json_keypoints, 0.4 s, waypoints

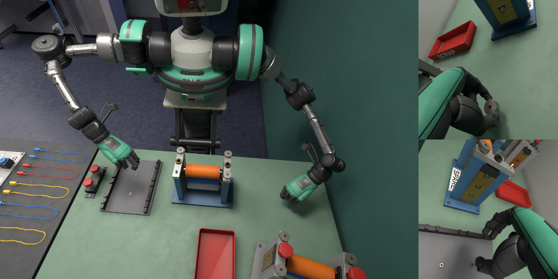R 360 -216 170, 0 -1 -100, 43 90 -1, 38, tips 15 20 124, 24 73 126, 6 74 125, -10 40 66, -21 38 59. L 396 398 48, -2 -2 -100, -49 87 0, 10, tips 15 -29 124, 15 -64 125, 6 -44 64, -10 -41 57, -22 -41 52. Base. Camera 775 98 849, -62 -3 -78, -6 100 1
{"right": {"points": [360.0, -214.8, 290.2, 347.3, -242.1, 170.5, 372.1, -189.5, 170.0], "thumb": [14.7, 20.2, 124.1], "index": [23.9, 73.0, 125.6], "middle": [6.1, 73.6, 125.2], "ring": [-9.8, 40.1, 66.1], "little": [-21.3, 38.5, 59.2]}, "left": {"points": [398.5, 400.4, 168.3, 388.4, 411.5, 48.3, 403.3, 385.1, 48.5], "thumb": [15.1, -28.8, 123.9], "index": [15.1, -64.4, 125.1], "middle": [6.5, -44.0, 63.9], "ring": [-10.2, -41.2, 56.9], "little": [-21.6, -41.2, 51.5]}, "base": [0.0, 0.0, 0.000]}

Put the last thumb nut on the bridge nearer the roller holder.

{"right": {"points": [360.0, -215.0, 290.1, 347.4, -242.2, 170.3, 372.2, -189.8, 169.9], "thumb": [14.0, 19.8, 124.2], "index": [24.1, 73.6, 125.4], "middle": [6.1, 74.3, 125.5], "ring": [-9.8, 40.0, 66.0], "little": [-20.9, 38.7, 58.6]}, "left": {"points": [410.8, 363.5, 221.6, 397.6, 366.0, 101.9, 408.2, 349.0, 102.1], "thumb": [16.0, -38.4, 121.4], "index": [16.5, -54.5, 121.8], "middle": [6.5, -45.0, 62.2], "ring": [-10.5, -41.4, 56.8], "little": [-21.5, -42.1, 50.7]}, "base": [0.0, 0.2, 0.000]}
